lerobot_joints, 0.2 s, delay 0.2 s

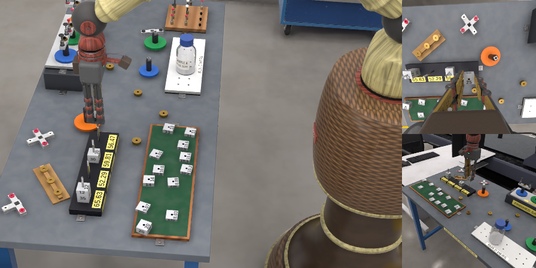R joints -4 51 13 62 0 53 6, 784 60 121, 0 0 -100, -3 -100 0, 27. Torso joints 212. Camera 528 1379 1231, -1 -75 -66, -100 -3 4
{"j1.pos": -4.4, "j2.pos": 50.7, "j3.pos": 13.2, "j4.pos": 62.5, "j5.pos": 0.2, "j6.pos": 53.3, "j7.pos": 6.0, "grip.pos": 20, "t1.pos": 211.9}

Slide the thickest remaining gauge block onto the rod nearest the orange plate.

{"j1.pos": -4.4, "j2.pos": 51.0, "j3.pos": 13.5, "j4.pos": 62.5, "j5.pos": 0.2, "j6.pos": 52.7, "j7.pos": 6.0, "grip.pos": 14, "t1.pos": 211.9}
